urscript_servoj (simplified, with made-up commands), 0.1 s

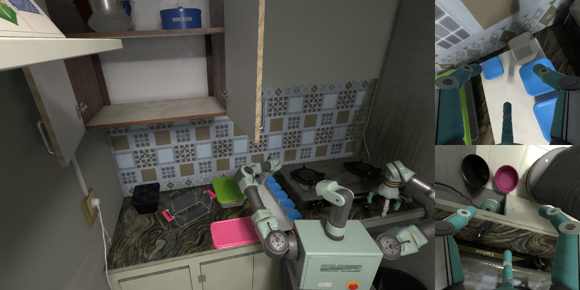R joints 138 77 -108 120 -120 141 81, 326 -401 1013, 0 0 -100, 0 100 0, 118, tips 0 -67 147, 58 34 146, -58 34 146. L joints 114 22 -118 80 -128 77 -27, 717 177 973, 63 19 -75, 33 -94 5, 99, tips 0 58 147, 50 -28 147, -50 -29 147. Torso joints 245. Base. Camera -636 398 1864, 90 6 -43, 4 -100 -4
right: servoj([2.4158, 1.3373, -1.8891, 2.0933, -2.0977, 2.4598, 1.4178])
right: rq_move(43)
right: set_thumb([0.000, -0.067, 0.147])
right: set_index([0.058, 0.034, 0.146])
right: set_middle([-0.058, 0.034, 0.146])
left: servoj([1.9914, 0.3763, -2.0525, 1.3937, -2.2341, 1.3372, -0.4657])
left: rq_move(78)
left: set_thumb([0.000, 0.058, 0.147])
left: set_index([0.050, -0.028, 0.147])
left: set_middle([-0.050, -0.029, 0.147])
set_torso([0.245])
set_base([0.000, 0.000, 0.0000])

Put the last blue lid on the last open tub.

right: servoj([2.4140, 1.3355, -1.8886, 2.0925, -2.0964, 2.4576, 1.4200])
right: rq_move(44)
right: set_thumb([0.000, -0.068, 0.146])
right: set_index([0.058, 0.033, 0.146])
right: set_middle([-0.058, 0.033, 0.146])
left: servoj([1.9309, 0.4502, -1.9439, 1.3433, -2.3268, 1.3015, -0.0751])
left: rq_move(77)
left: set_thumb([0.000, 0.057, 0.147])
left: set_middle([-0.049, -0.030, 0.146])
set_base([0.000, 0.000, -0.0003])
